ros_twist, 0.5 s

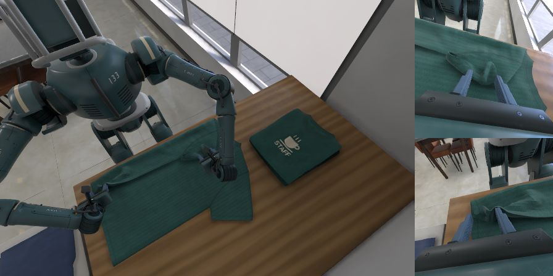R 287 -230 41, -79 0 -61, 0 100 0, 50. L 390 243 48, -79 0 -62, 0 100 0, 50. Base. Camera 753 87 849, -46 22 -86, 52 85 -6

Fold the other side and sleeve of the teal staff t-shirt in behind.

right_twist: {linear: {x: 0.108, y: -0.004, z: 0.040}, angular: {x: 0.00, y: -0.46, z: 0.00}}
right_gripper: {position: 0.050}
left_twist: {linear: {x: 0.106, y: 0.004, z: 0.043}, angular: {x: 0.00, y: -0.46, z: 0.00}}
left_gripper: {position: 0.050}
cmd_vel: {linear: {x: 0.000, y: 0.000}, angular: {z: 0.000}}
